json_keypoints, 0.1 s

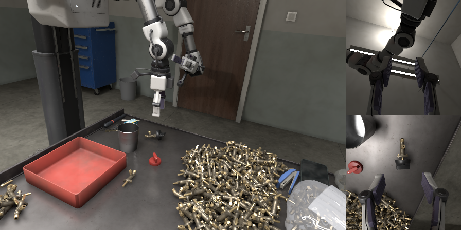R 596 -161 126, 0 0 -100, -27 96 0, 62. L 588 17 280, 0 -94 34, 98 -7 -21, 40. Camera 954 -837 459, -37 83 -42, 90 43 7
{"right": {"points": [595.3, -160.6, 246.2, 606.6, -200.5, 126.4, 584.8, -121.5, 126.0]}, "left": {"points": [587.5, 129.5, 239.2, 616.9, 14.3, 273.4, 558.5, 18.7, 286.0]}}

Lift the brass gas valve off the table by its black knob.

{"right": {"points": [595.5, -160.4, 223.3, 606.8, -200.5, 103.5, 584.9, -121.4, 103.1]}, "left": {"points": [587.8, 129.6, 216.2, 617.2, 14.4, 250.4, 558.8, 18.8, 262.9]}}
